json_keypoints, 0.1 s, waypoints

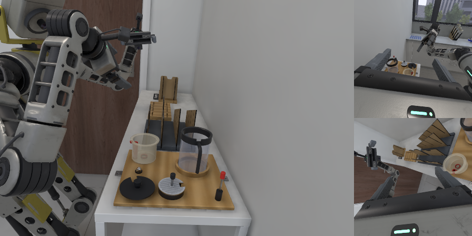R 357 -138 308, 33 82 -47, 44 -58 -68, 110. L 384 112 379, 17 -98 -7, -98 -15 -16, 110. Base. Camera 475 -791 411, 9 93 -35, 99 -6 10
{"right": {"points": [316.8, -236.1, 365.0, 327.8, -100.6, 352.7, 385.5, -175.7, 263.7]}, "left": {"points": [364.4, 230.3, 387.2, 320.9, 102.3, 368.6, 447.7, 122.2, 389.1]}, "base": [0.0, 0.0, 0.000]}

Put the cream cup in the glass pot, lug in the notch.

{"right": {"points": [322.9, -155.0, 350.5, 337.6, -24.7, 312.4, 377.0, -117.9, 230.8]}, "left": {"points": [364.2, 230.8, 387.1, 320.6, 102.8, 368.6, 447.4, 122.6, 389.1]}, "base": [0.7, 0.0, -0.001]}
